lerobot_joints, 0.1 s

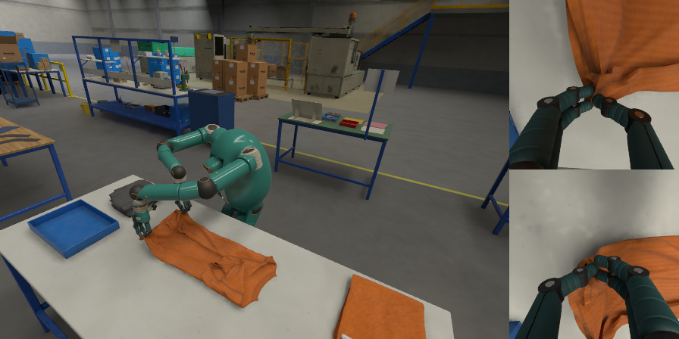R joints 94 20 -77 94 84 -85 -23, 373 88 88, -1 3 -100, -43 90 3, 0, tips 0 -4 141, 12 8 145, -12 7 144. L joints 89 44 -76 66 89 -80 -24, 595 181 88, 4 -1 -100, -43 90 -3, 0, tips 0 6 142, 12 -9 145, -12 -8 145. Torso joints 471. Base. Camera 681 1195 909, -51 -73 -45, -83 55 5
{"right_j1.pos": 93.9, "right_j2.pos": 20.3, "right_j3.pos": -76.9, "right_j4.pos": 94.2, "right_j5.pos": 83.7, "right_j6.pos": -84.5, "right_j7.pos": -22.9, "right_grip.pos": 0, "right_thumb_x.pos": 0.0, "right_thumb_y.pos": -3.7, "right_thumb_z.pos": 141.1, "right_index_x.pos": 11.5, "right_index_y.pos": 8.0, "right_index_z.pos": 145.3, "right_middle_x.pos": -11.5, "right_middle_y.pos": 7.5, "right_middle_z.pos": 144.4, "left_j1.pos": 89.1, "left_j2.pos": 44.3, "left_j3.pos": -76.2, "left_j4.pos": 66.3, "left_j5.pos": 89.0, "left_j6.pos": -80.2, "left_j7.pos": -24.3, "left_grip.pos": 0, "left_thumb_x.pos": 0.0, "left_thumb_y.pos": 5.5, "left_thumb_z.pos": 141.9, "left_index_x.pos": 11.5, "left_index_y.pos": -9.0, "left_index_z.pos": 144.9, "left_middle_x.pos": -11.5, "left_middle_y.pos": -8.3, "left_middle_z.pos": 144.8, "t1.pos": 471.4, "forward.pos": 0.0, "left.pos": 0.0, "turn_left.pos": 0.0}

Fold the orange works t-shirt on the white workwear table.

{"right_j1.pos": 97.3, "right_j2.pos": 16.9, "right_j3.pos": -75.8, "right_j4.pos": 92.4, "right_j5.pos": 85.7, "right_j6.pos": -87.8, "right_j7.pos": -20.7, "right_grip.pos": 0, "right_thumb_x.pos": 0.0, "right_thumb_y.pos": 16.2, "right_thumb_z.pos": 128.9, "right_index_x.pos": 11.5, "right_index_y.pos": -13.2, "right_index_z.pos": 134.2, "right_middle_x.pos": -11.5, "right_middle_y.pos": -10.3, "right_middle_z.pos": 135.1, "left_j1.pos": 89.3, "left_j2.pos": 49.7, "left_j3.pos": -75.1, "left_j4.pos": 71.8, "left_j5.pos": 90.9, "left_j6.pos": -80.7, "left_j7.pos": -24.1, "left_grip.pos": 0, "left_thumb_x.pos": 0.0, "left_thumb_y.pos": -15.3, "left_thumb_z.pos": 129.3, "left_index_x.pos": 11.5, "left_index_y.pos": 10.9, "left_index_z.pos": 134.9, "left_middle_x.pos": -11.5, "left_middle_y.pos": 10.4, "left_middle_z.pos": 135.6, "t1.pos": 471.5, "forward.pos": -0.1, "left.pos": 0.1, "turn_left.pos": 0.0}
